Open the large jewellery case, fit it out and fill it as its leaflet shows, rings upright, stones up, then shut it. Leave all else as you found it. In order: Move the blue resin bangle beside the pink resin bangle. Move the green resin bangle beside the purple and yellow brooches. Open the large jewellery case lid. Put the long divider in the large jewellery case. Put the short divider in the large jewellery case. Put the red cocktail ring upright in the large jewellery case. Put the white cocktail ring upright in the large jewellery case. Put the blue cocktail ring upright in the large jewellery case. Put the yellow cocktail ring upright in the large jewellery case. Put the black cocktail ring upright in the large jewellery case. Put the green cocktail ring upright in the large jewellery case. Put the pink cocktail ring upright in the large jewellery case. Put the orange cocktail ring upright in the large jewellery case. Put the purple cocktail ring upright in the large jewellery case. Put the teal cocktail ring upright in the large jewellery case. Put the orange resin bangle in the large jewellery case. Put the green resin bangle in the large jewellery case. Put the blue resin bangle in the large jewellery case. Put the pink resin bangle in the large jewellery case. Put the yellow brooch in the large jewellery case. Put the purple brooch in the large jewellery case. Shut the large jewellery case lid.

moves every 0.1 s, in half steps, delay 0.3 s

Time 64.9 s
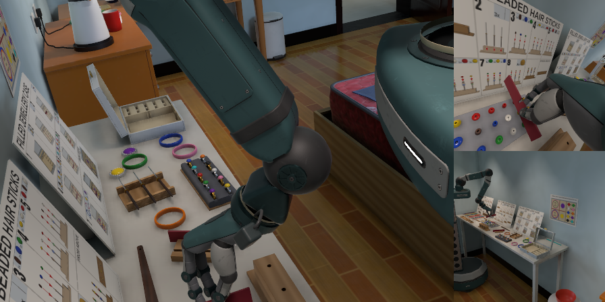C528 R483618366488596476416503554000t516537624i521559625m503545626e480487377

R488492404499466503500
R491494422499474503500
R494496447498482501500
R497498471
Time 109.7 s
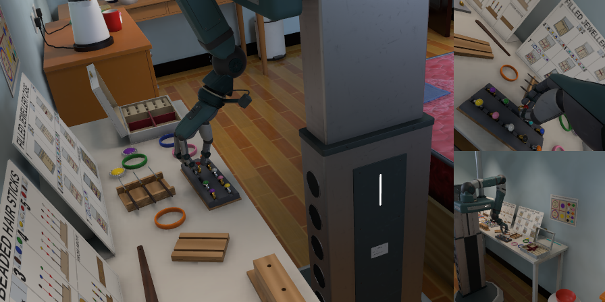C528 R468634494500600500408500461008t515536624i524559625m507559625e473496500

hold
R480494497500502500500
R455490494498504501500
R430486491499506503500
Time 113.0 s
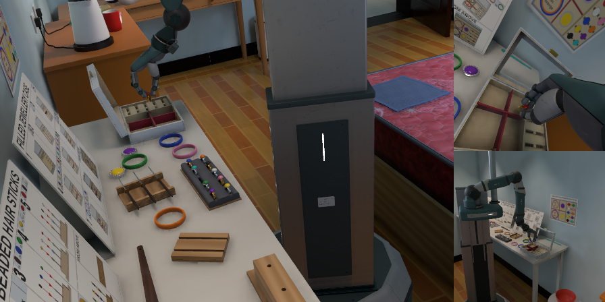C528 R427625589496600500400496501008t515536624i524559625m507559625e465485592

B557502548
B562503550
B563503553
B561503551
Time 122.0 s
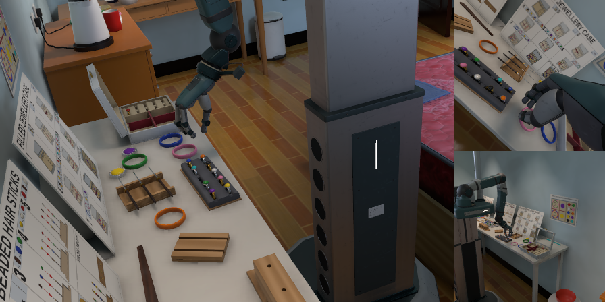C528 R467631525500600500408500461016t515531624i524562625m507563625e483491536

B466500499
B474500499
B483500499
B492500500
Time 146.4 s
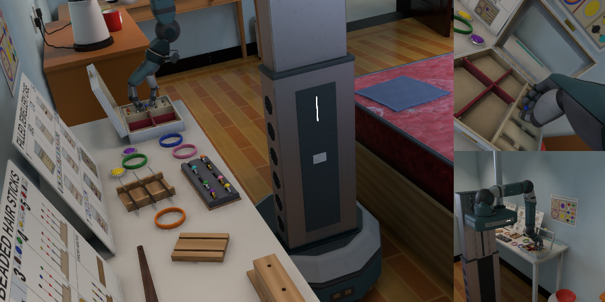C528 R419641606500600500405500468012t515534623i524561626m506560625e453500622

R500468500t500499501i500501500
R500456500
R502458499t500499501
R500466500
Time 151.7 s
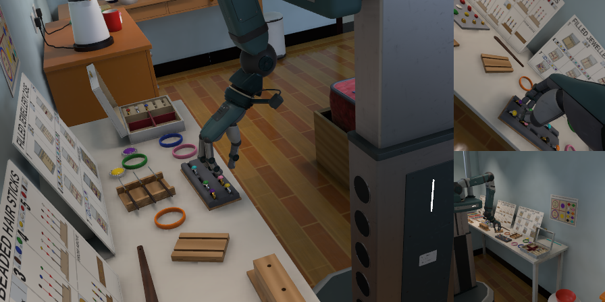C528 R484631480500600500408500461016t515531624i524562626m506562625e499491490

R503542501
R503532501
R500522500
hold
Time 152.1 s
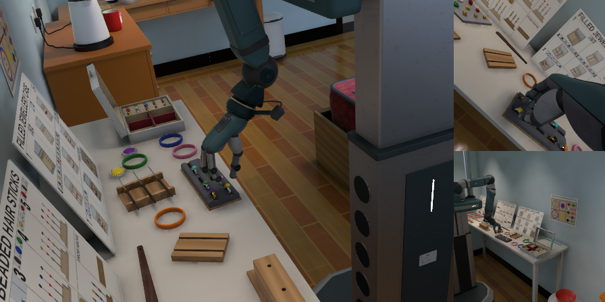C528 R484639480500600500408500461016t515531624i524562626m506562625e498497489

R500502500
hold
hold
Rt500505500i500495500m500496500
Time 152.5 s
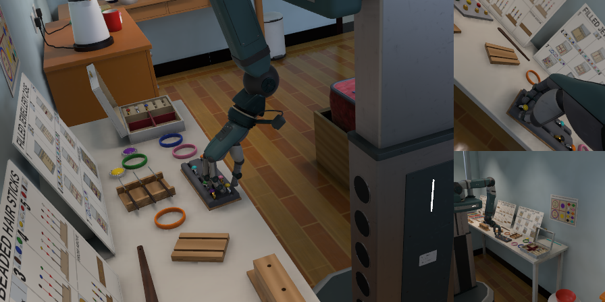C528 R484643480500600500408500461016t515531624i524562626m506562625e497503489

hold
Rt500503500i500497500m500498500
Rt500503499i500498499m500499499
Rm500499500
Rt500503499
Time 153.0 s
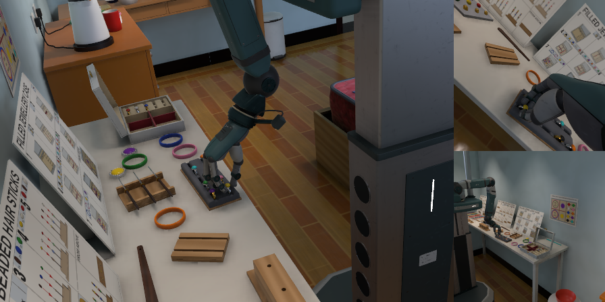C528 R484643480500600500408500461009t515535625i524559626m506559625e497503489

hold
Ri499498500
hold
R500494500
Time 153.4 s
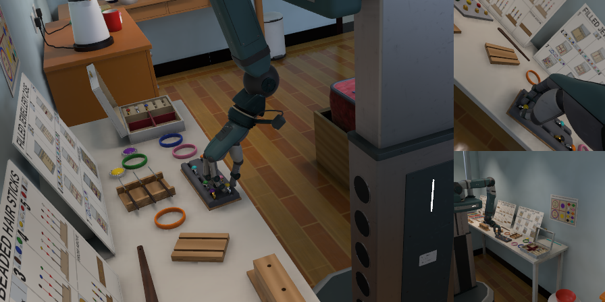C528 R484643480500600500408500461007t515536624i524558625m506558625e497503489

R500486500
R500474500
R502462499
R502458499
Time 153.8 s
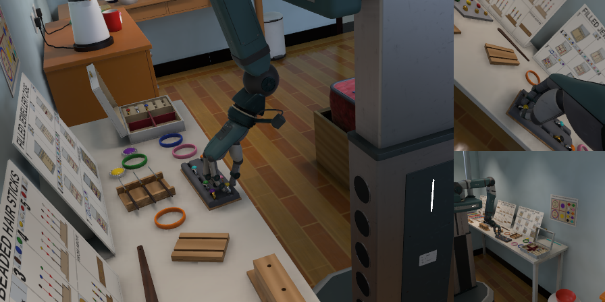C528 R484642480500600500408500461007t515536624i523558626m506558625e497502489

R500462500
R500474500
R500488500
hold
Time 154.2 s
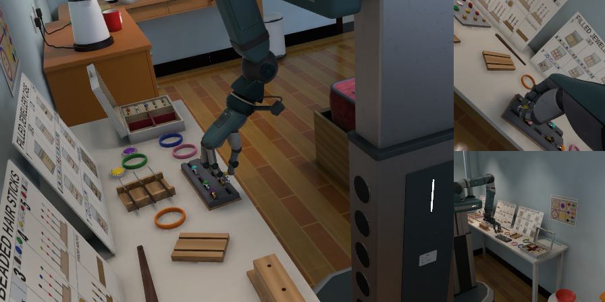C528 R484634480500600500408500461007t515536624i523558626m506558625e498495489

hold
R480498504500502500500
R458496508500506500500
R440494511500508500500
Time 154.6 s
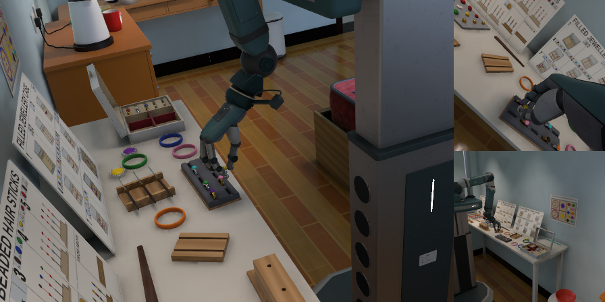C528 R484631480500600500408500461007t515536624i523558626m506558625e499491490

R432494512500508500500
R442496512500508500500
R461496509
R479498506501502502500
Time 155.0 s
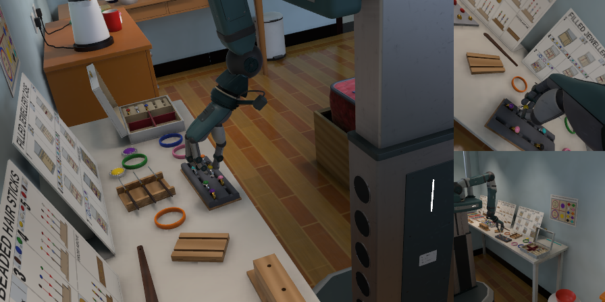C528 R474631481500600500406500466007t515536624i523558626m506558625e498490493

hold
hold
hold
B501500500
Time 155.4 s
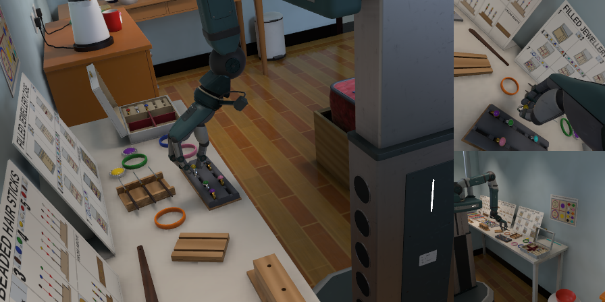C528 R467630483500600500405500468007t515536624i523558626m506558625e497489496

B507500500
R500498500 B515500500
B524500500
B531500500
B539500501
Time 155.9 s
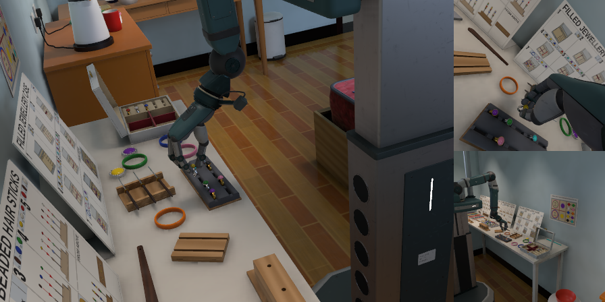C528 R467630484499600500405500468007t515536624i523558626m506558625e496490497

B545500501
B551500501
B556500501
B562500501
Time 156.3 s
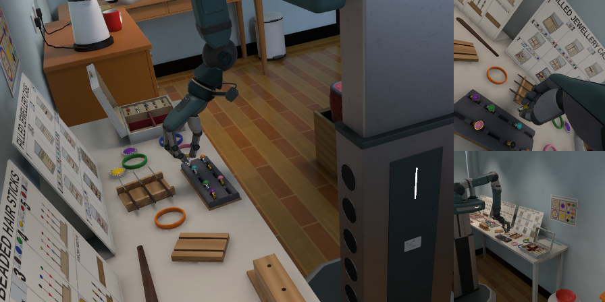C528 R462630498499600500405500468007t515536624i523558626m506558625e492489510

B565500501
B568500501
B570500501
B571500501
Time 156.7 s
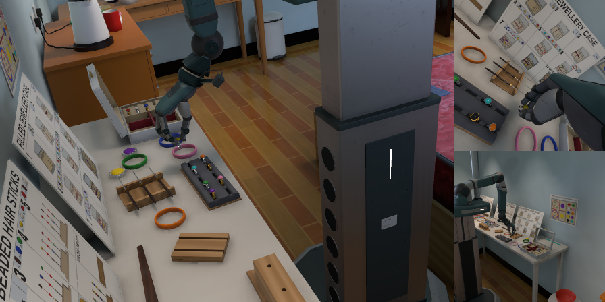C528 R454630522499600500405500468007t515536624i523558626m506558625e485489532

B571500501
B570500501
B568500501
B565500501
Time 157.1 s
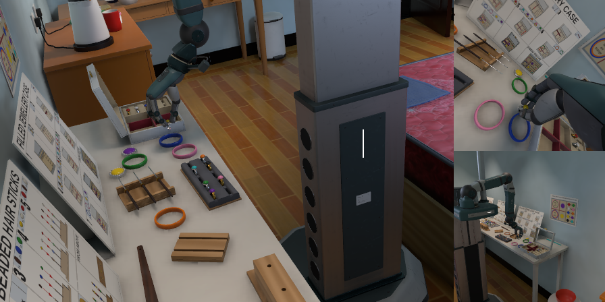C528 R444630551500600500405500468007t515536624i523558626m506558625e475489561

B562500501
B558500500
B553500500
B546500501
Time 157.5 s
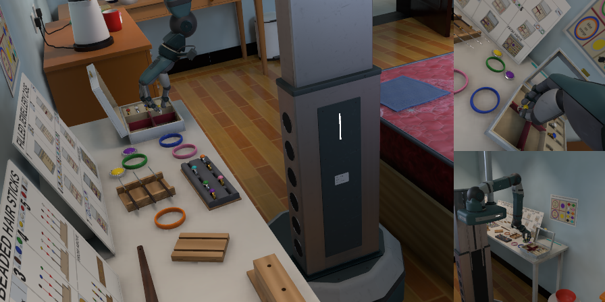C528 R435630578500600500405500468007t515536624i523558626m506558625e465489589

B540500501
B533500500
B525500500
B517500500
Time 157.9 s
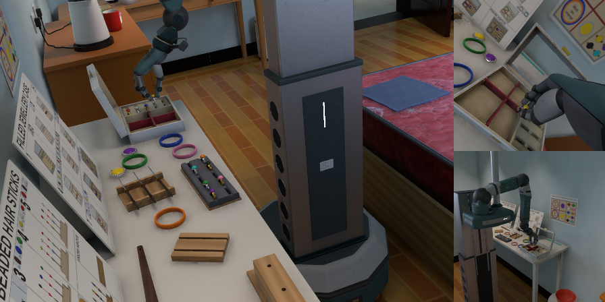C528 R427630599500600500405500467007t515536624i523558626m506558625e458489611

B509500500
hold
hold
hold
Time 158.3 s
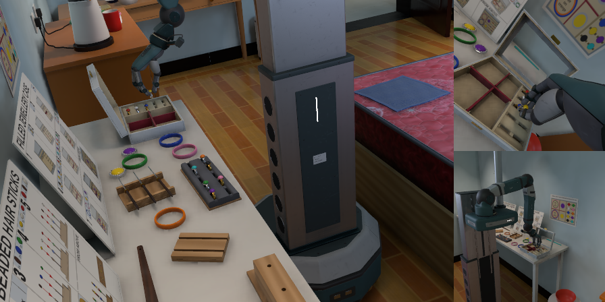C528 R424630608500600500405500467007t515536624i523558626m506558625e454489621

hold
hold
R505516502t501504499i500498499m500498498
R510532504
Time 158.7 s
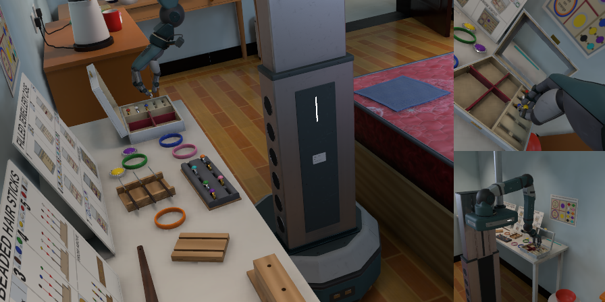C528 R424630608499600500405500467007t515536624i523558626m506558625e454489622

R508536503m500498499
R505532502
R503524501
R503518501t500503500
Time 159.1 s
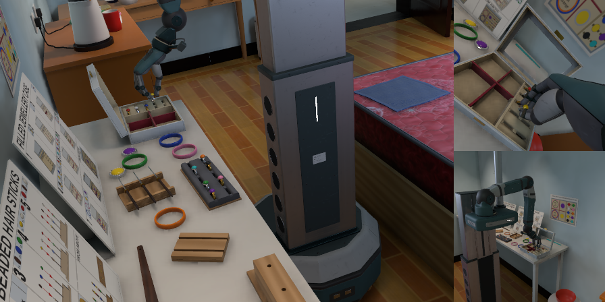C528 R425634609500600500405500467007t515536624i524558625m506558624e453493622

R502514499
R500512500
R500506500t501503499
hold
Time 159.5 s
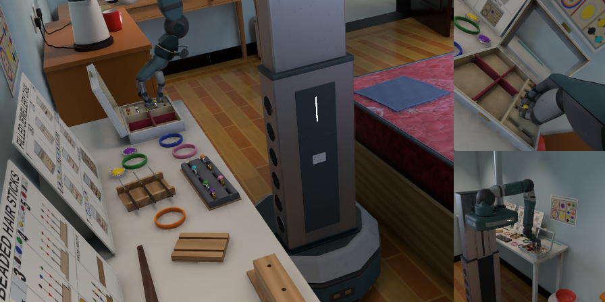C528 R426640609500600500405500467007t515536624i524558625m506558625e452498622

hold
Rt500502500i500499500m500499500
Rt499500500i500499500m500501500
Rt500498500i500502500m500502500
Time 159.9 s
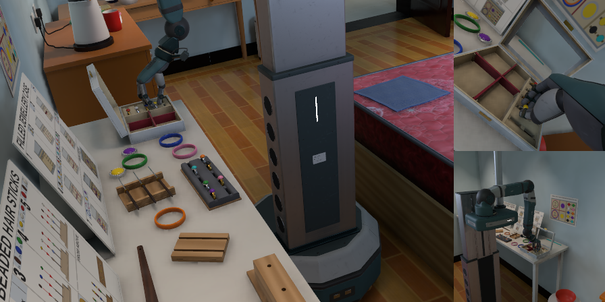C528 R426641609499600500405500467007t515536624i524558625m506557625e452500622

Rt500496500i500504500m500504500
hold
Rt500497500i500502500m500501500
hold
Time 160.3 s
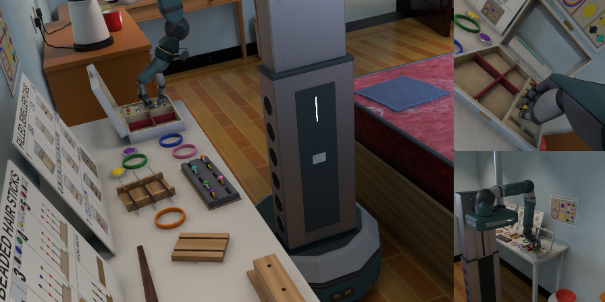C528 R426641609499600500405500467009t515535625i524559625m506559625e452500622

Rm500500501
hold
Rm500501500
R500496500
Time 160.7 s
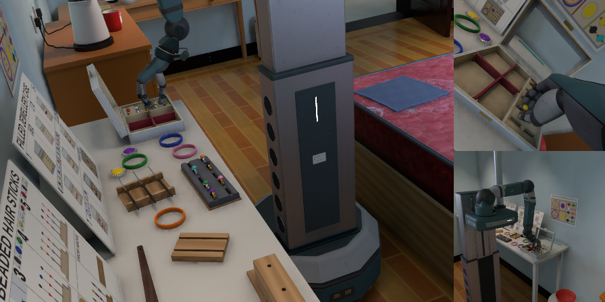C528 R426641609499600500405500467015t515531625i524562625m506561625e452500622

R500488500
R501474502
R500460500
R502456499
